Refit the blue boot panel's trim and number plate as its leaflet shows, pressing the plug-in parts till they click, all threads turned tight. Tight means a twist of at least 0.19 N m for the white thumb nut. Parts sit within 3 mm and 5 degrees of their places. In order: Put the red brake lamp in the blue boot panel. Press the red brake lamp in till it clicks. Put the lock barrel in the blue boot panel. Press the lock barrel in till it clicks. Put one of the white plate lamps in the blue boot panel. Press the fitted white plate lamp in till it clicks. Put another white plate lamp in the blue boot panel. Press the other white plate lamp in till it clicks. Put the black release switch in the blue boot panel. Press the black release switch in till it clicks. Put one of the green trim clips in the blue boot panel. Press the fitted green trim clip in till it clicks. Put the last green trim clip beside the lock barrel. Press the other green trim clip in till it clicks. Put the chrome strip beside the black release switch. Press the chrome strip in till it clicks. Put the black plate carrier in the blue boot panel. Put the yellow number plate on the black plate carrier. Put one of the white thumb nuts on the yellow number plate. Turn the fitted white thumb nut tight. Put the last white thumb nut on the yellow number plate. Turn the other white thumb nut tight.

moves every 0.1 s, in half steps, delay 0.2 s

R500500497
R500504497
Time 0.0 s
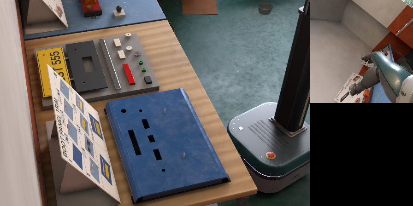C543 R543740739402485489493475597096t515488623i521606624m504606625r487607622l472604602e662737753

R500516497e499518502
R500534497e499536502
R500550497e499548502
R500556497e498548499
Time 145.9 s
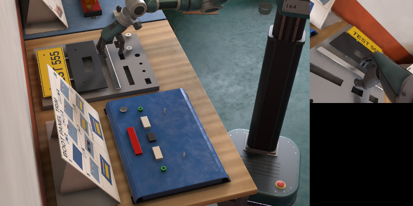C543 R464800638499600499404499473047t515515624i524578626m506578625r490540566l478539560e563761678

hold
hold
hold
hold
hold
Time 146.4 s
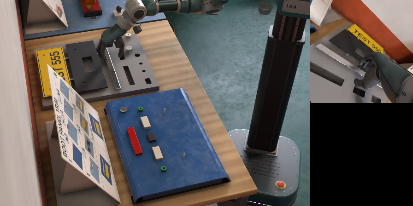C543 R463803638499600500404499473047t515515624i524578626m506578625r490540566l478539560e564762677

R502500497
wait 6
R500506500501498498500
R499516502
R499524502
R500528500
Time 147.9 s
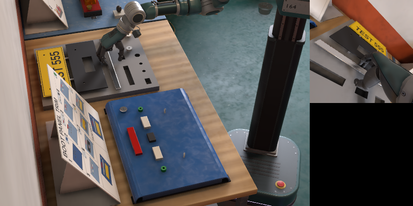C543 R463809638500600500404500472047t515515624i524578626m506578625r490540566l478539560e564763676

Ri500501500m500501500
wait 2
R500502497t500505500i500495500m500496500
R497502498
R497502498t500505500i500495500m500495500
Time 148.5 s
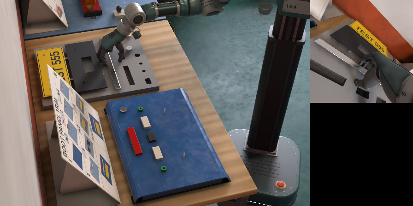C543 R463809638499600500404499472047t515515624i524577626m506578625r490540566l478539560e564763676

R498502499t500504500i500494500m500495500
R500502497t500504500i500494500m500495500
R498502496t500504500i500494500m500495500
Rt500504500i500494500m500495500
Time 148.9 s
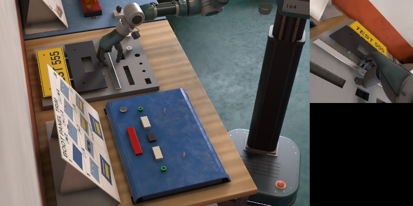C543 R462809638499600500404499472034t515521624i524571626m506570625r490540566l478539560e563763675

R498502499t500505500i500494500m500495500
Rt500505500i500493500m500498500
Rt500505500i500499500m500501500
Rt500505500i500500499
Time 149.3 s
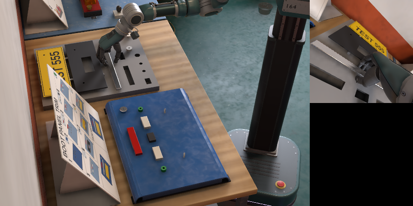C543 R461809637499600500404499472024t515527625i524565626m506566626r490540566l478539560e562763675

Rt499505500
Rt499505500
Rt499505500
R501504498t500506500
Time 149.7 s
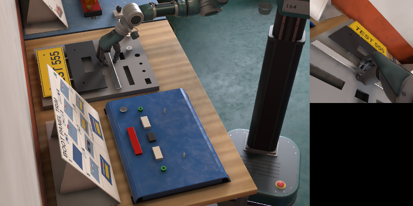C543 R461809637500600500404499472021t515531625i524567626m506568626r490540566l478539560e562763675

Rt500504498i499497499m500498499
Rt500508497i499495499m500496499r500500498l501500498
Rr500500497
Rl501500497
Rr500500497
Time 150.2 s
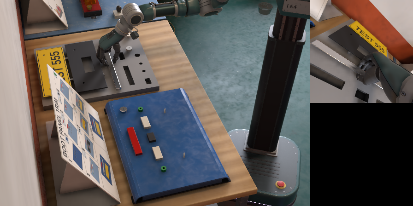C543 R461809637500600500404500472019t515532624i524566625m506566625r490540565l479539559e562763675

Rr500500497l500500498
Rr500500497l500500498
hold
Rr500501498l500501498
hold
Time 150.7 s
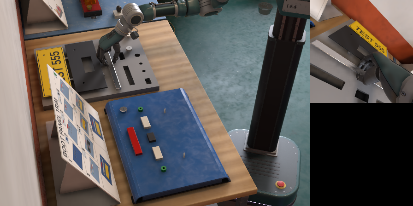C543 R461809637500600500404500472019t515532624i524566625m506566625r490540560l479539555e562763675

hold
R503494500r499501498l500501499
R503486500
R501474498
R501466498
R502454497
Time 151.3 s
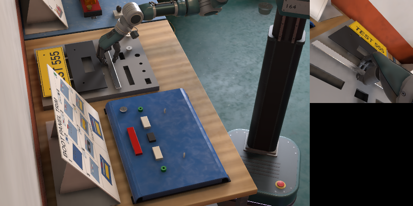C543 R461808638500600500404500472018t515533624i524566626m506566625r490542557l478541553e562763675

R504444491
R510438475
R518440458
R527456436
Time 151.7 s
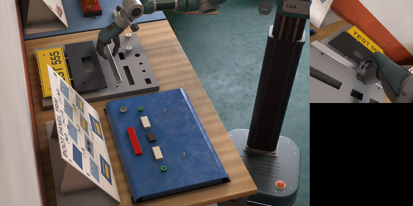C543 R461799636500600500404500472018t515533624i524566626m506566625r490542557l478541553e561761677

R535474417
R540490408
R541496406
R540500408
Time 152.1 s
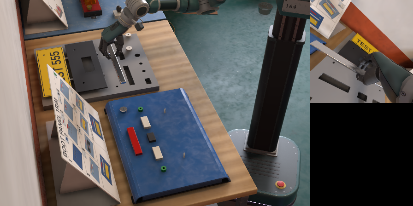C543 R467791623499600500404500472018t515533624i524566626m506566625r490542557l478541553e559761675

R540500408
R540498408
R540498408e479512458
R540500408
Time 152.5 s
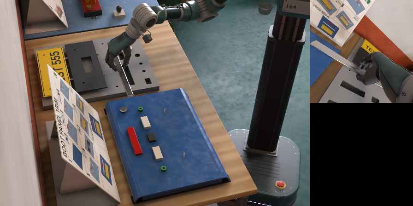C543 R475791605499600500404500472018t515533624i524566626m506566625r490542557l478541553e557765668

R540500408
R540498408498498499500
R540496408
R541498409
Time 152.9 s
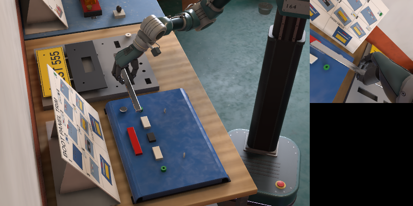C543 R482791586499600500404500472018t515533624i524566626m506566625r490542557l478541553e554768659

R541498409
R541500409
R541498409t502507499
R541498409
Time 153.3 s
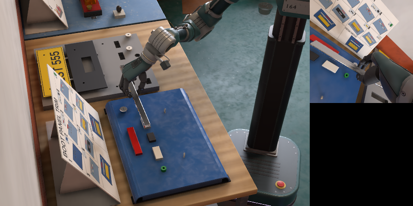C543 R489791568500600500404500471018t515533624i524566626m506566625r490542557l478541553e551771646

R541496409e489504426
R540498410500498500500
R540498413
R539500419
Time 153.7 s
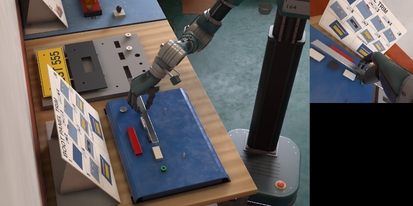C543 R498791547500600500404500471018t516533625i524566626m506566625r490542557l478541553e549773628

R535504431
R525516452
R515526472
R508528489
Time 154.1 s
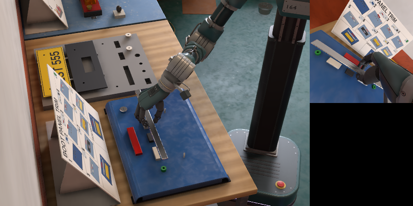C543 R504792534500600500404500471018t516533625i524566626m506566625r490542557l478541553e550773617

R505522496
R502512501
hold
R502498501
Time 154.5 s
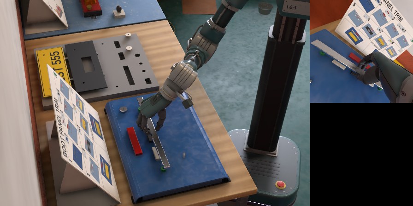C543 R505797531500600500404500471018t516533625i524566626m506566625r490542557l478541553e552774615

hold
Rt500507498
hold
hold
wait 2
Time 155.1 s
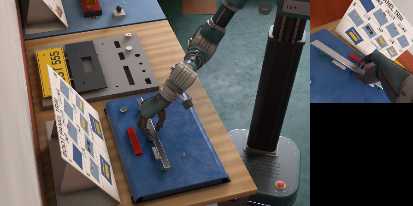C543 R505798531500600500404500471018t515533625i524566626m506566625r490542557l478541553e552774615

R502496504
hold
hold
hold
hold
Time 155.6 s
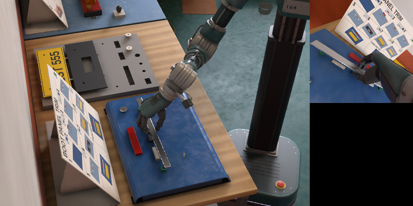C543 R505797531500600500404500471018t515533625i524566626m506566625r490542557l478541553e552774615

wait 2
R499504502503502500500
R497508500504502501500
R497510500
R500508500502502501500
hold
R503500502
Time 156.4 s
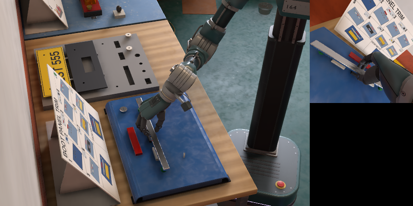C543 R504799531500600502404500472018t515533625i524566626m506566625r490542557l478541553e552774614

hold
hold
hold
hold
hold
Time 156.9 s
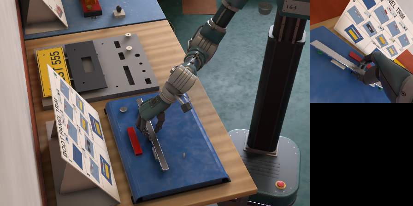C543 R504800531500600502404500473018t515533625i524566626m506566625r490542557l478541553e552774614

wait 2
R502500501
R502502501
R502504501
R503504502
R503504502
R503504502
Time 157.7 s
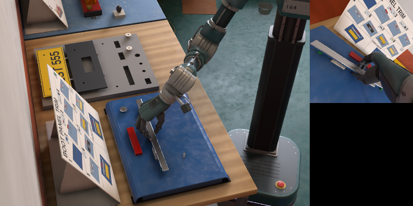C543 R504801531500600502404500473018t515533625i524566626m506566625r490542557l478541553e552774614

R502502501
hold
hold
hold
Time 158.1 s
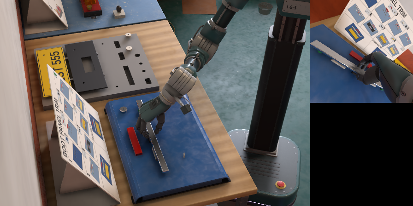C543 R504802531500600502404500473018t515533625i524566626m506566625r490542557l478541553e553775615

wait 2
R502498501500498500500
R502500501
R502502501497500500500
R503502502496500499500
R502502504496500499500
hold
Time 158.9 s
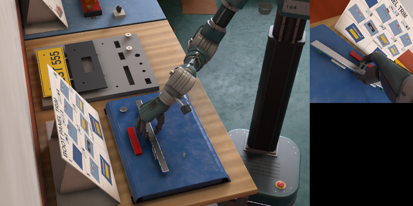C543 R504802531500600502404500472018t515533625i524566626m506566625r490542557l478541553e553775615

hold
hold
hold
hold
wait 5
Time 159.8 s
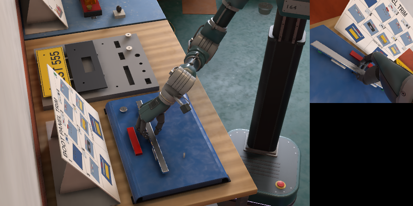C543 R504803531500600500404500472018t515533625i524566626m506566625r490542557l478541553e553775616

R502498501
hold
hold
hold
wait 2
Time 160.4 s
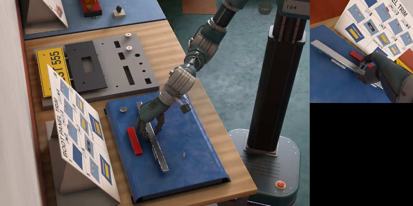C543 R504803531500600500404500472018t515533625i524566626m506566625r490542557l478541553e553775616

R504498501500502500500
hold
hold
R502498501
R502498501500498500500
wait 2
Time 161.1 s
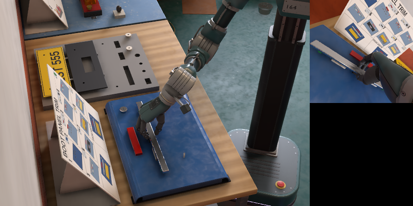C543 R504803531500600500404500473018t515533625i524566626m506566625r490542557l478541553e553775616

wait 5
R502500501
R502502501
hold
hold
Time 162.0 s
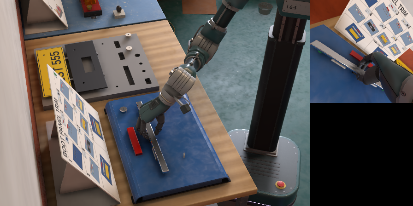C543 R504803531501600500404501472018t515533625i524566626m506566625r490542557l478541553e553775616

hold
Rt501503499i500498499m500498499
Rt501500500i500499500m500499500
Rt500499500i500501500m500501500
Rt500499500i500502500m500502500
Rt500498500i500503500m500503500
Rt500497500i500503500m500503500
Rt500493500i500503500m500504500r500499502l500499502
Ri500501500m500501500r500499504l500499504
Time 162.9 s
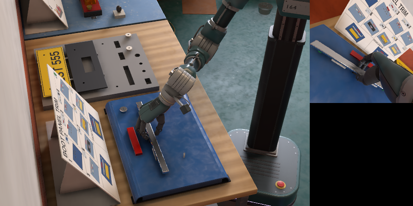C543 R504803531501600500404501472025t515529625i524569626m506569625r490542557l478541553e553775616

Rt500497500i500499500m500499500l500500503
Rt500499499l500500503
R502492501r500500502
R502482501
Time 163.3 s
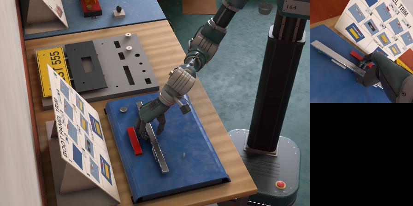C543 R504803531501600500404501472030t515524625i524569625m506570625r490541561l478541556e553775616

R508474503r500500502l501500501
R520480507r500500502
R527490510r500500502l501500501
R527502510r500500502l500499501
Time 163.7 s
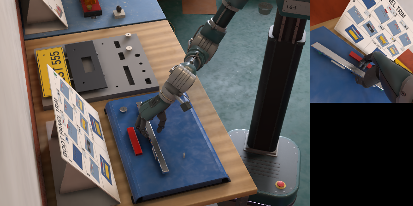C543 R504800532500600500404500472030t515524624i524569625m506569625r490541563l478540558e553775615

R520508507
R510512503l500499501
R503514502
R503516502
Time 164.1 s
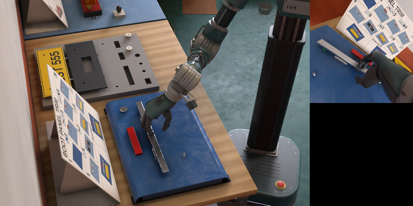C543 R509801533500600500404500472030t515524624i524569625m506569625r490541565l478539559e555776617

R503522502i500501500
R503526502i500502500
R505532504
R505536504m501503501
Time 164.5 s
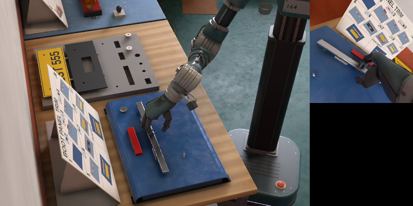C543 R508801533499600499404498472028t515524624i524567624m506567624r490541565l478539560e555776617

R508538503i500504502m501504502
R508536503i500505503m501505503
R508528503i500506503m501506503e498500506
R508512503i500507503m501506503
